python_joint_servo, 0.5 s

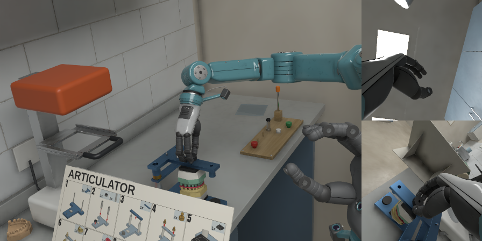R joints 66 66 -57 87 102 -70 -43, 497 -355 1065, 0 -1 -100, 53 85 -1, 23, tips 15 27 124, 24 64 125, 6 65 125. L joints 0 9 -1 138 6 25 -5, 384 217 1344, 85 -7 52, 53 9 -84, 36, tips 15 -21 124, 24 -72 126, 6 -72 125. Torso joints 386. Base. Camera 548 677 1600, -3 -92 -38, -99 8 -11
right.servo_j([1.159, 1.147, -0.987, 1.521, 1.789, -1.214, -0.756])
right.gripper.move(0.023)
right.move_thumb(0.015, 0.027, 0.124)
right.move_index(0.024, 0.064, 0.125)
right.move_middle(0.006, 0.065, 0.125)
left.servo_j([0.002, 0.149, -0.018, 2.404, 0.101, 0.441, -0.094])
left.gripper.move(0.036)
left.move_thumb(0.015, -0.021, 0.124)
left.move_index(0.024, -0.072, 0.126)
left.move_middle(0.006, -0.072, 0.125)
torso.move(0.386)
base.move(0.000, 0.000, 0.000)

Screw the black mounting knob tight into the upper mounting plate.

right.servo_j([1.121, 1.256, -1.042, 1.937, 1.081, -1.115, 0.611])
right.gripper.move(0.008)
right.move_thumb(0.016, 0.036, 0.122)
right.move_index(0.023, 0.060, 0.124)
right.move_middle(0.006, 0.061, 0.124)
left.servo_j([0.003, 0.147, -0.019, 2.405, 0.100, 0.438, -0.095])
left.move_middle(0.006, -0.073, 0.124)
